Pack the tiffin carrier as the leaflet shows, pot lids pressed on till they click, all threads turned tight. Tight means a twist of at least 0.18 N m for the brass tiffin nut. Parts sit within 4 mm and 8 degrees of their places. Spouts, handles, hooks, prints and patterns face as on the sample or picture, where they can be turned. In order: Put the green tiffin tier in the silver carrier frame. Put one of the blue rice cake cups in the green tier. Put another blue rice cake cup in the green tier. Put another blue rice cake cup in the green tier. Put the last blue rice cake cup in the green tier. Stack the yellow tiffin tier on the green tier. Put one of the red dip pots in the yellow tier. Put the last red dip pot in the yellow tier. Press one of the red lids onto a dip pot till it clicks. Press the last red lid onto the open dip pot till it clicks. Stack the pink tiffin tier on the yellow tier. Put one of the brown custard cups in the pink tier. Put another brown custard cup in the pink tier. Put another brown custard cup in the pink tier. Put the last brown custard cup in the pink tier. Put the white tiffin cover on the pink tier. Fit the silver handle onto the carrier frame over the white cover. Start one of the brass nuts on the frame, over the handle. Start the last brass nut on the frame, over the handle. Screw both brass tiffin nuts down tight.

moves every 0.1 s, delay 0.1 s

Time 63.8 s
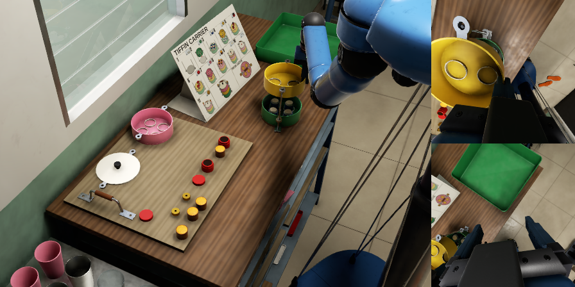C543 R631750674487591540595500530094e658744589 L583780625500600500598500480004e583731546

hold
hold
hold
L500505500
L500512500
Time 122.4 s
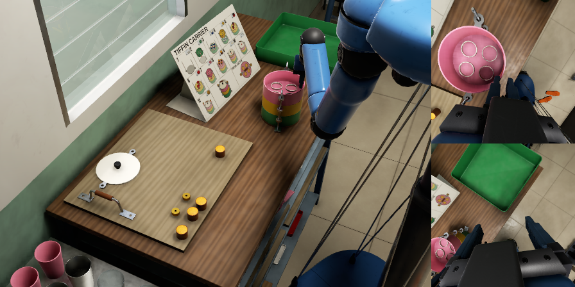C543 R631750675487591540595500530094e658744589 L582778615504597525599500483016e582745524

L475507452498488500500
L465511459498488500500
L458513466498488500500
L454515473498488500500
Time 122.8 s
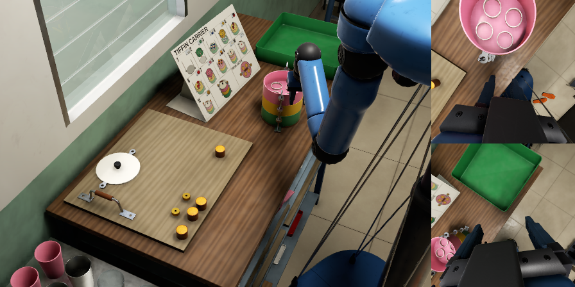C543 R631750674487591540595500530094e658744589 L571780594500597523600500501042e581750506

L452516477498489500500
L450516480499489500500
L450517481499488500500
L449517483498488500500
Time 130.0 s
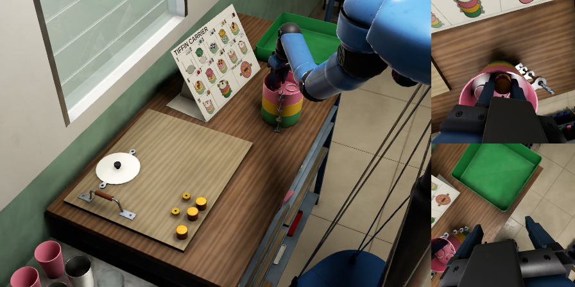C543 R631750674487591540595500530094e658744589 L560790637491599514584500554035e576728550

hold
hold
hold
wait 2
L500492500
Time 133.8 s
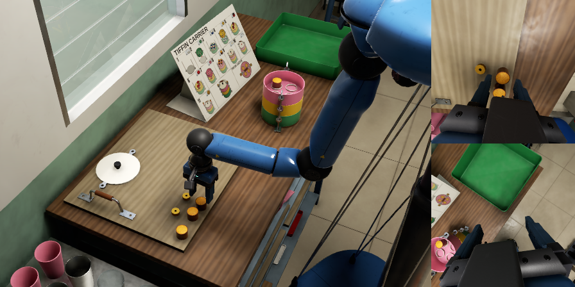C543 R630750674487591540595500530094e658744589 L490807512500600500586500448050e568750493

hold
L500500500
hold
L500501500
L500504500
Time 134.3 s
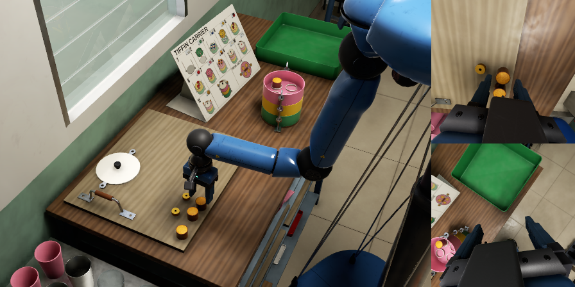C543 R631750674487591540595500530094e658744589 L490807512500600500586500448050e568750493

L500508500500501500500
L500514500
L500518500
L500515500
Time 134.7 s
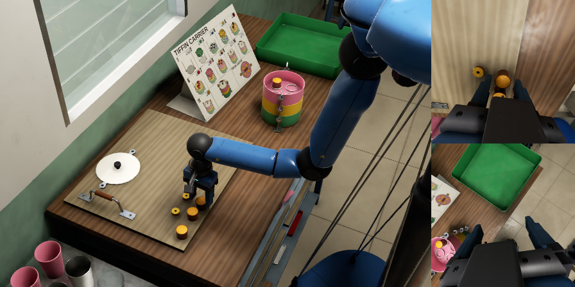C543 R631750674487591540595500530094e658744589 L490812512500600500585500448050e568750493

L500510500
L500505500
hold
hold
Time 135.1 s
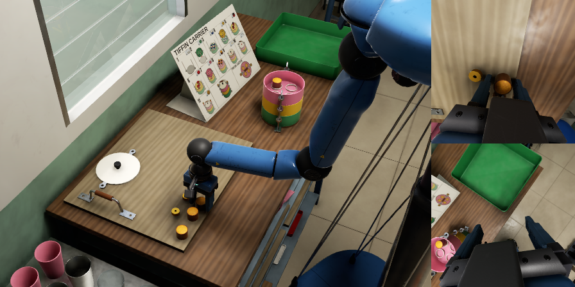C543 R631750674487591540595500530094e658744589 L490816512500600500585500448050e568750493

L500500500500500500482
hold
hold
L500500500
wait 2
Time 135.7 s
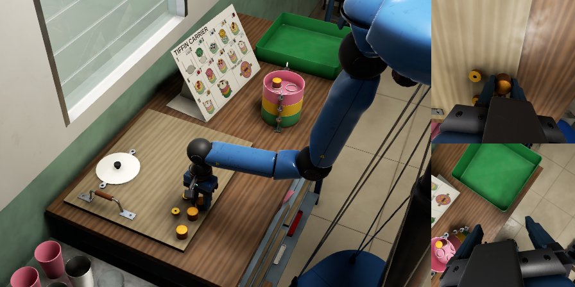C543 R631750674487591540595500530094e658744589 L490816512500600500585500448035e568750493

L500500500500500500496
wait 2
L500492500
L502483503
L509476516500501500500
L517473529500502500500
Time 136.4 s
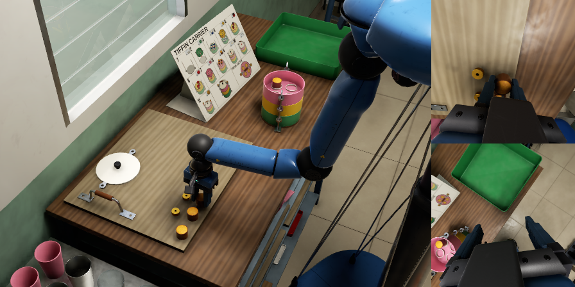C543 R630750674487591540595500530094e658744589 L491811513500600500585500447035e568750493

L523475538500504499500
L525478543500505499500
L525480545500505500500
L526482544501505500500
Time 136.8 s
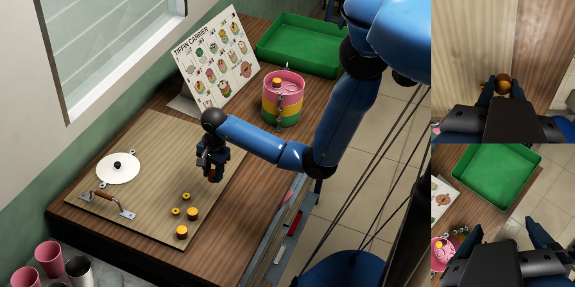C543 R631750674487591540595500530094e658744589 L501800531499600499582500442035e572751494

L526482544501505499500
L525481544500506499500
L525481545500506499500
L525481546501505500500
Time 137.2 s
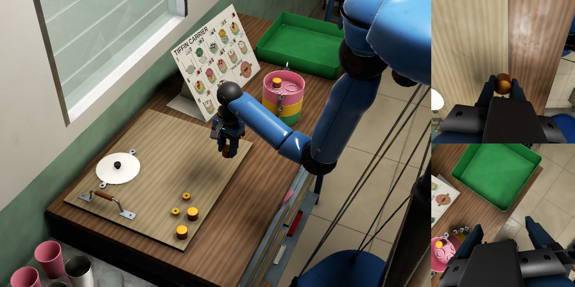C543 R631750674487591540595500530094e658744589 L513792550499600499576500435035e572750498

L525481546503505502500
L525481546506506503500
L524482546507506504500
L524482547507505504500
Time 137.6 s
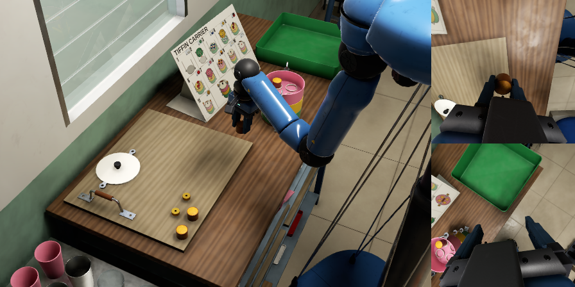C543 R631750674487591540595500530094e658744589 L525783570496600505570506429035e571749504

L525483547506505502500
L525484547505506501500
L526485547502506500500
L527487546500506499500
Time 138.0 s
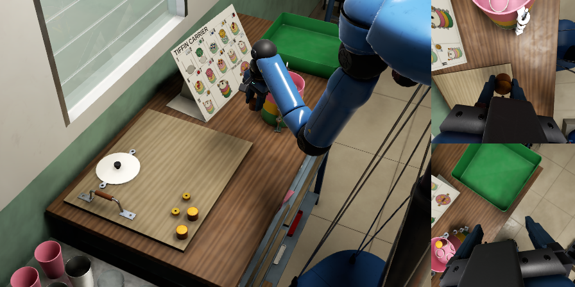C543 R631750674487591540595500530094e658744589 L536776591493599513564514424035e571747514

L527489545497506497500
L527492544494506496500
L527497544492506497500
L526505543492505498500
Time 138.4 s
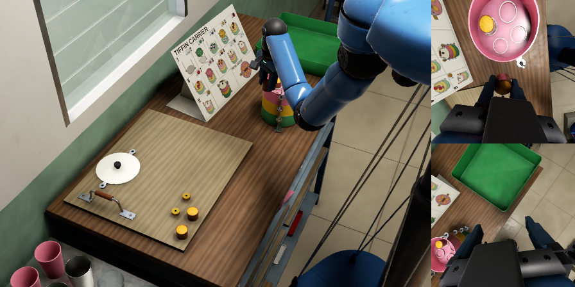C543 R631750674487591540595500530094e658744589 L547772608498600508558508419035e570740531

L520520533495503498500
L513533521
L506529509
L501517502
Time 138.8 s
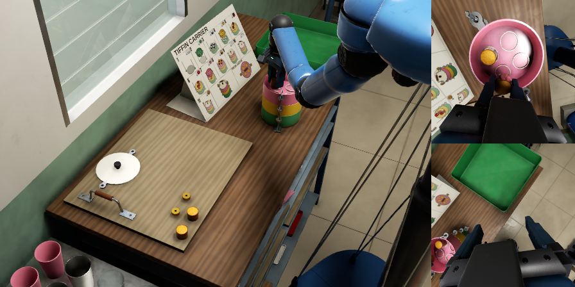C543 R631750675487591540595500530094e658744589 L557782624500600499554499416035e572731546

L499510499
L499506499
L500504500
L500503500
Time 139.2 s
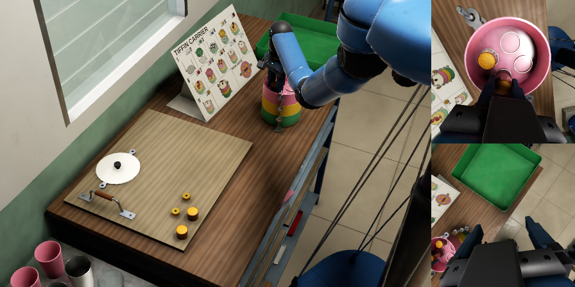C543 R630750674487591540595500530094e658744589 L557786623500600500554500416035e572731545

hold
hold
hold
L500502500
L500505500
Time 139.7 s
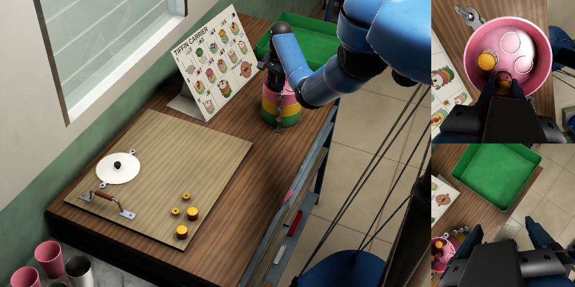C543 R631750674487591540595500530094e658744589 L557787624500600500554500416035e572731545

L500507500
L500508500
L500507500
L500505500500500501510
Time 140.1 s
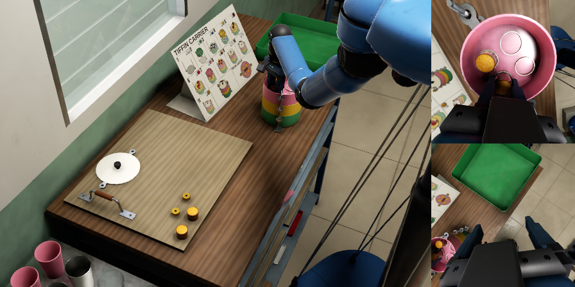C543 R631750674487591540595500530094e658744589 L557790624500600500554500416035e572731545

L500503499500500500508
hold
hold
L500500500
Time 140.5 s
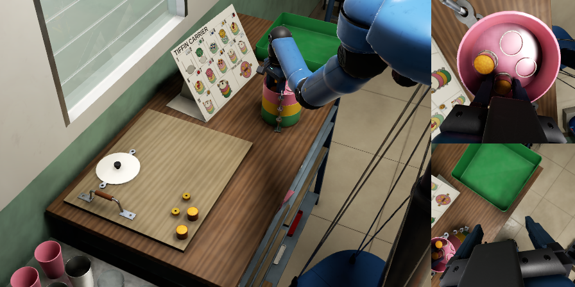C543 R631750674487591540595500530094e658744589 L557791624500600500554500416045e572731545

hold
hold
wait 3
L500492500
L499483500
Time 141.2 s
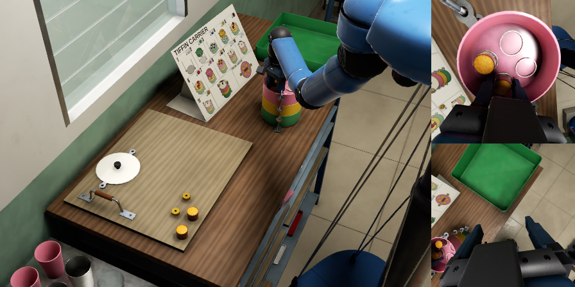C543 R631750674487591540595500530094e658744589 L557791623500600500554500416043e572731545

L497477497
L494475494
L488479489
L481484484500501500500
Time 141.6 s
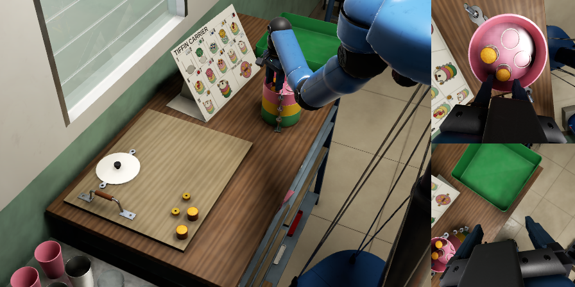C543 R631750674487591540595500530094e658744589 L555781622500600500554500416043e572732545

L473489477501501499500
L467493471501500499507
L465498465500501499500
L465502462500501498500
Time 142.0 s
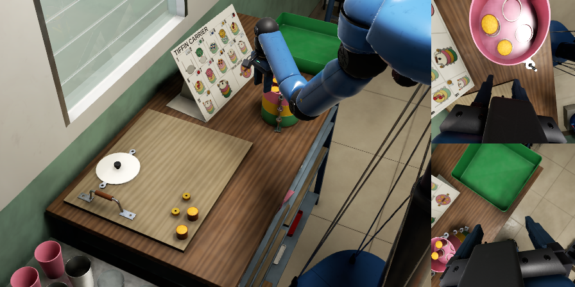C543 R631750674487591540595500530094e658744589 L542776611501600501553500415043e567736538

L467505460501501498500
L471507458
L473508456501500499500
L474509456501500498500
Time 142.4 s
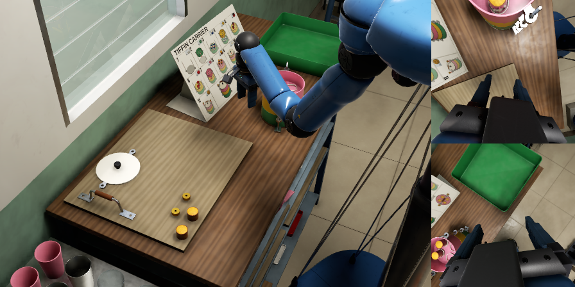C543 R630750674487591540595500530094e658744589 L528779593504600503552500415050e563741526

L476510455500501498500
L477510454500501499500
L478511454501501499500
L479511454501501499500
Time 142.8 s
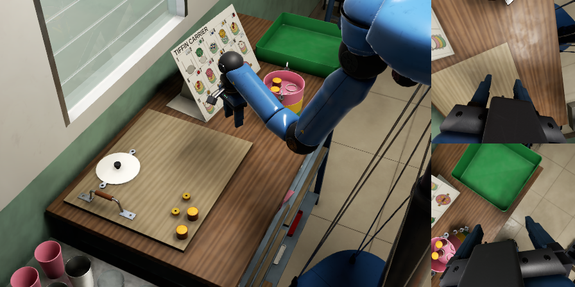C543 R631750674487591540595500530094e658744589 L516783573507600504551500414050e563746514

L479511454500501499500
L479511453500501499500
L480512453501500498500
L480512453501500498500
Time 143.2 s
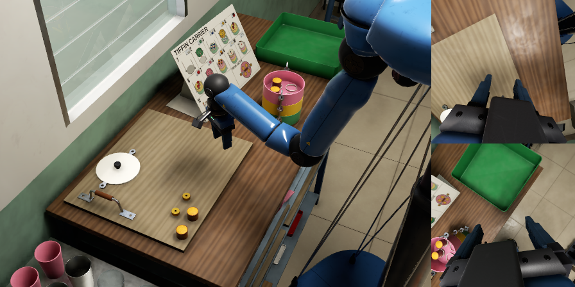C543 R631750674487591540595500530094e658744589 L507788552510599506550500413050e564748504

L480512453500501499500
L480512453500501499500
L480512454500501499500
L480512454500501499500
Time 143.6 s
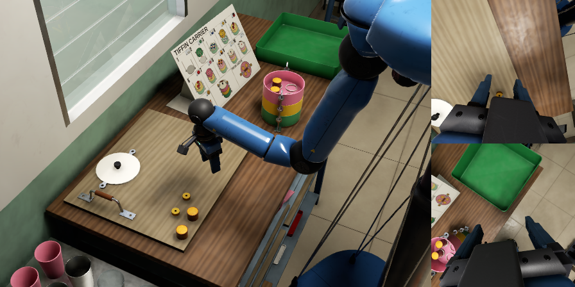C543 R631750674487591540595500530094e658744589 L497794531512599507549500413050e563749498

L480513453501501499500
L480514454501501499500
L482515460500500499500
L485516466
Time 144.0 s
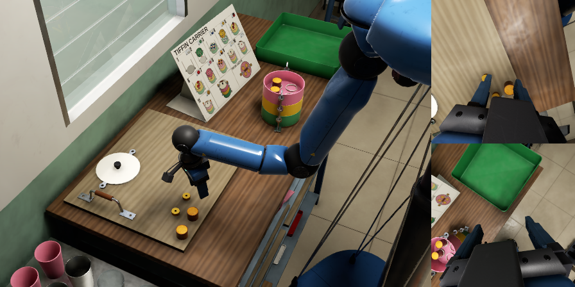C543 R631750674487591540595500530094e658744589 L489799513514599509548501412050e559748493

L490514477
L495511488
L498507496
L499503499
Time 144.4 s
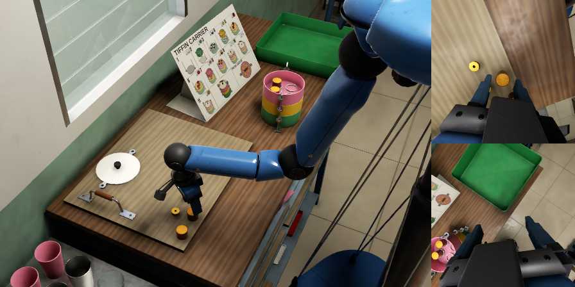C543 R630750674487591540595500530094e658744589 L485805502515598509548500412050e555747491

hold
hold
L499503499
L499509499
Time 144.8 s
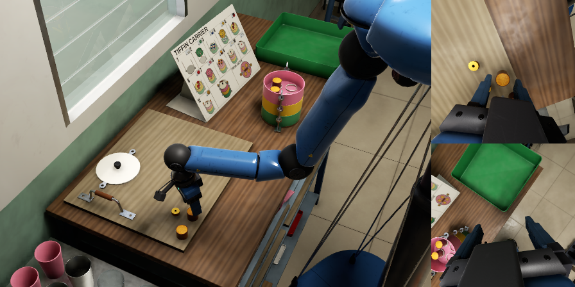C543 R631750674487591540595500530094e658744589 L484806502515599508548500412050e555747491

L499514499
L500518499
L500515500
L500510500
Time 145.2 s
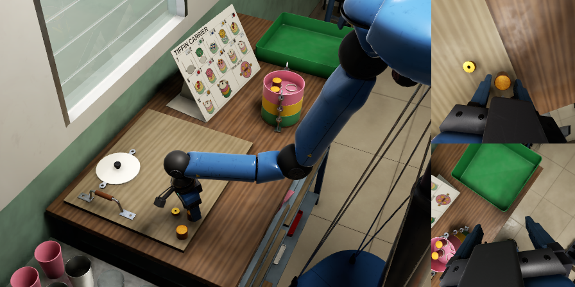C543 R631750674487591540595500530094e658744589 L484813501515599508548500412050e555747491

L500505500500501500500
hold
L500500500500500500500
L500499500500500500482
L500500500
hold
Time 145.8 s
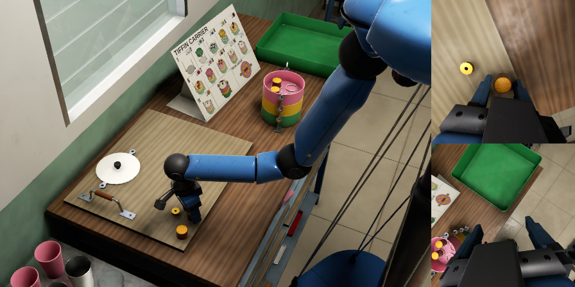C543 R631750674487591540595500530094e658744589 L484815501515598508547500412050e554747491

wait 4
L500500500500500500497
L500500500500500500497
L500500500500500500497
hold
L500498500
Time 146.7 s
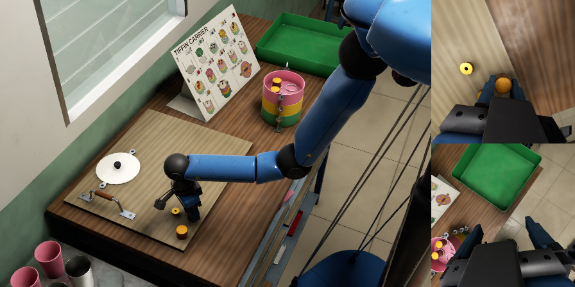C543 R631750674487591540595500530094e658744589 L484815502515599508547500412035e554747491

L500491500
L502483503
L510478518
L518476534
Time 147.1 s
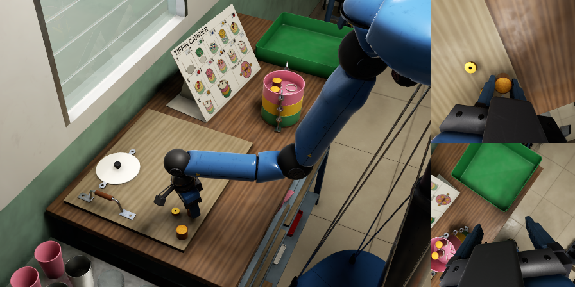C543 R630750674487591540595500530094e658744589 L485810503515599508547500412035e555747491

L522478543500499500500
L524481546
L525483547
L524484547501499499500
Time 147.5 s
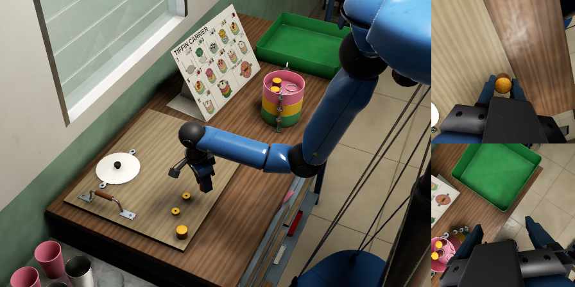C543 R631750674487591540595500530094e658744589 L495801522515599508548500412035e562749494

L524484547
L524484547
L524484548500499500500
L524484549501499501500
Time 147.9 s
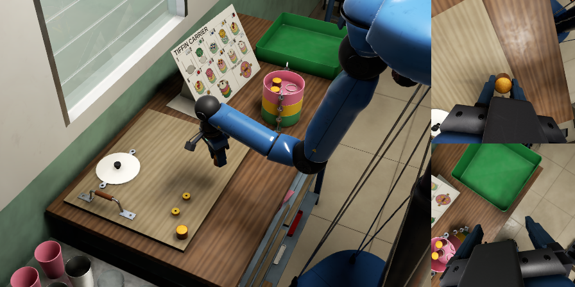C543 R630750674487591540595500530094e658744589 L506793543515599508549500413035e566749498

L524484549502499502500
L524484548503499502500
L523483548503499501500
L523483548503499501500
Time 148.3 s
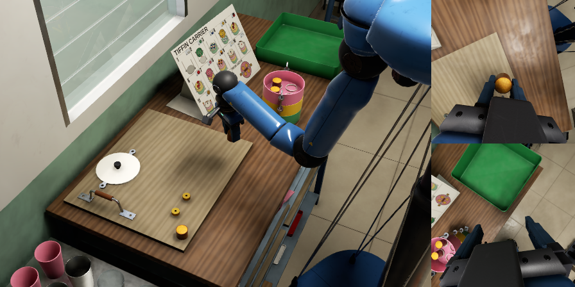C543 R631750674487591540595500530094e658744589 L517786564512599511550503414035e567749503

L524484548
L525485548502500500500
L527486547501500499500
L528486546500499498500
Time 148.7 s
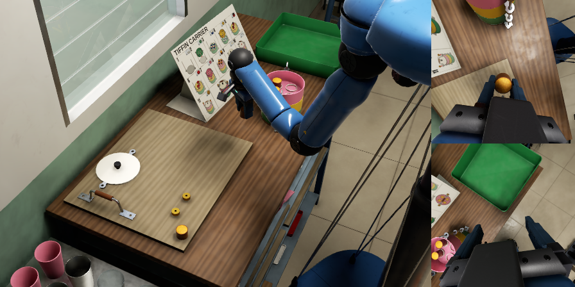C543 R630750674487591540595500530094e658744589 L529779585511599513551506414035e566747513

L529487545498499497500
L530487544497499497500
L531488543498499498500
L533490543499500499500
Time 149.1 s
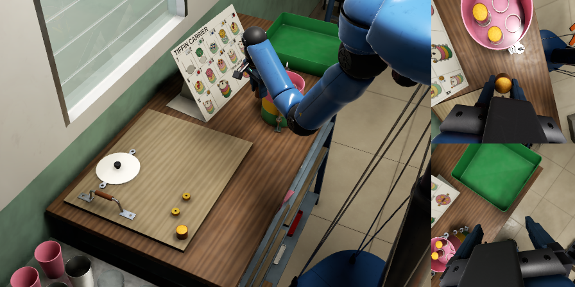C543 R631750674487591540595500530094e658744589 L542774605514599510552501415035e565741527

L536493541
L538496538500499500500
L540501536
L540508534
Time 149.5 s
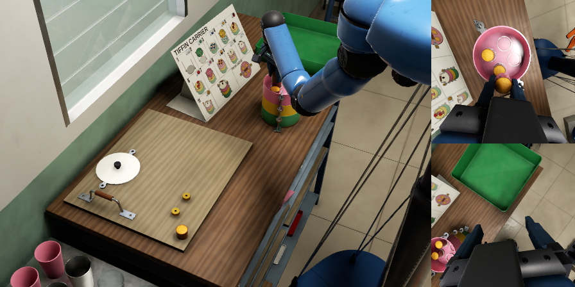C543 R631750674487591540595500530094e658744589 L557772620514599509553500415035e569734541

L535521529
L527531522
L515526512501499499500
L504516504
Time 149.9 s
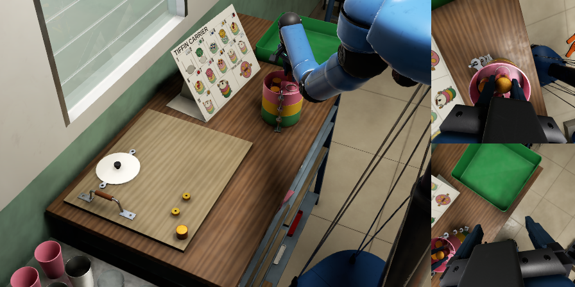C543 R631750674487591540595500530094e658744589 L574781634514599508553499415035e575728549

L500510500501500500500
L500506499
L500504500
L500503500
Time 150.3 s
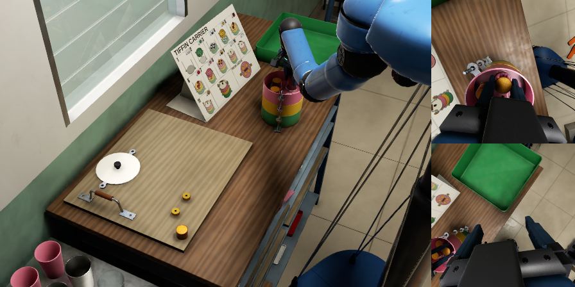C543 R630750674487591540595500530094e658744589 L574785634515598509554500416035e576728549

hold
hold
hold
hold
L499502499
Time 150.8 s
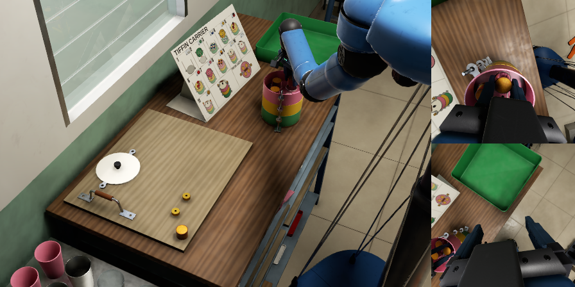C543 R631750674487591540595500530094e658744589 L574786634515598509554500416035e576728549

L499505499
L499507499
L499508499
L499507500
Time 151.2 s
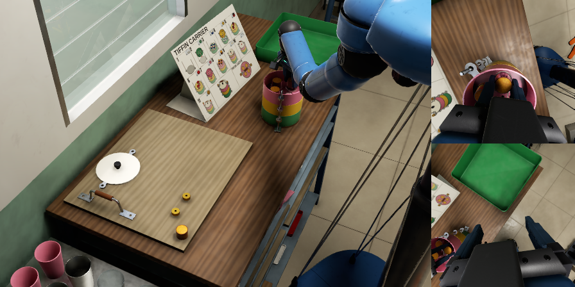C543 R631750674487591540595500530094e658744589 L574788634515598510554500416035e575728549

L500506500500500500508
L500503500
hold
hold
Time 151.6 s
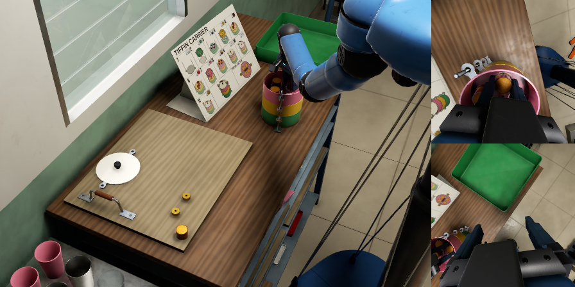C543 R631750674487591540595500530094e658744589 L573791634515598509554500416035e575728549

hold
hold
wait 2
L500492500
L500482499
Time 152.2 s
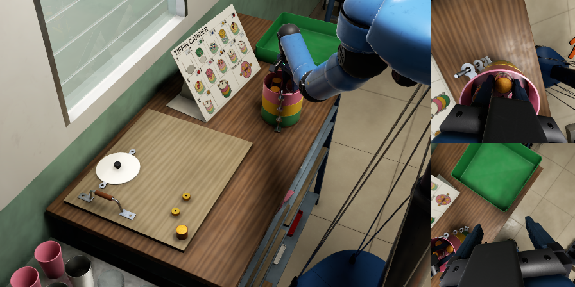C543 R631750674487591540595500530094e658744589 L573791634515598509554500416043e575728549

L497469495
L493460488500499500500
L485463476499496500500
L478472465499492501507
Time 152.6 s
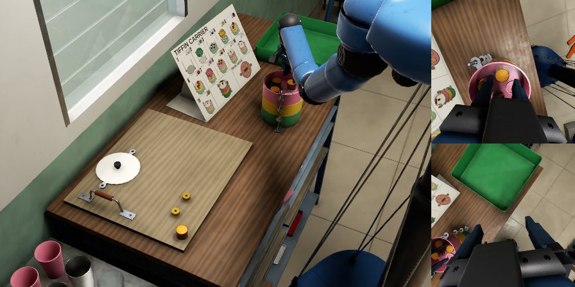C543 R631750674487591540595500530094e658744589 L572778632514598510554501416043e575730547

L474484459499489501500
L471493456500487501500
L470500455503486502500
L470504455505486503500
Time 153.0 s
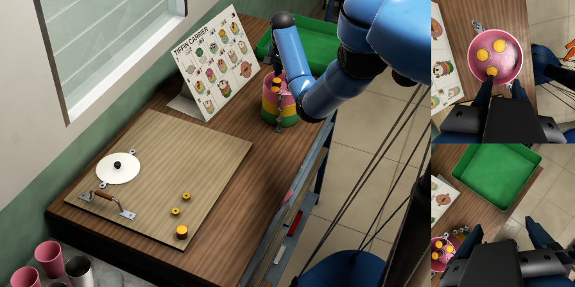C543 R631750674487591540595500530094e658744589 L561769615511599512566501425043e572738535

L470506456505486503500
L470507456504486503500
L471508455503486503500
L471509456501486502500
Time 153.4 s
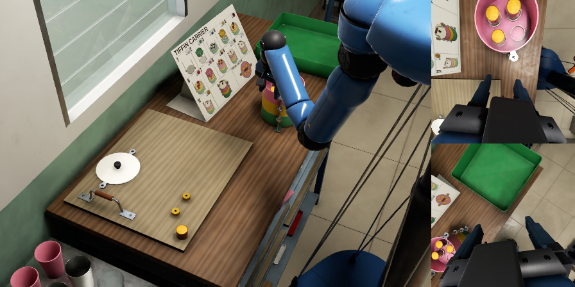C543 R631750674487591540595500530094e658744589 L547772595504598521581510442050e572747515

L471511456499486501500
L471511455498487501500
L472511455496487500500
L473512455495486499500
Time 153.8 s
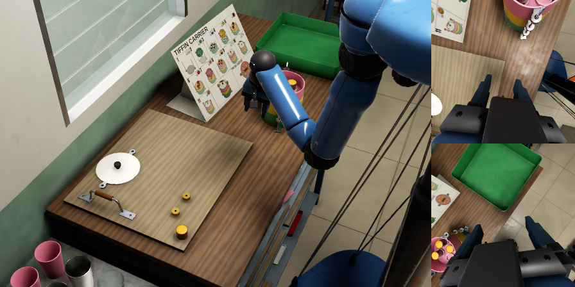C543 R631750674487591540595500530094e658744589 L534776576497598522591512460050e575750501

L473513455495486498500
L473513455494487497500
L473513454493487496500
L473513454494486496500
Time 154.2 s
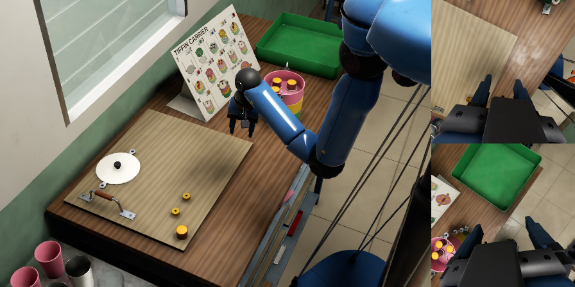C543 R631750674487591540595500530094e658744589 L521781556497599514598506479050e577751495

L473513455495486497500
L473512456496487498500
L472512456497487499500
L472512455498487500500
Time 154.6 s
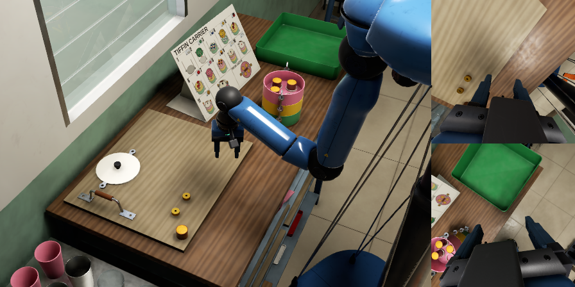C543 R631750674487591540595500530094e658744589 L509787536500600507600500500050e575751493

L472513455498487500500
L471513456497486500500
L471513456497486500500
L472513456498487500500
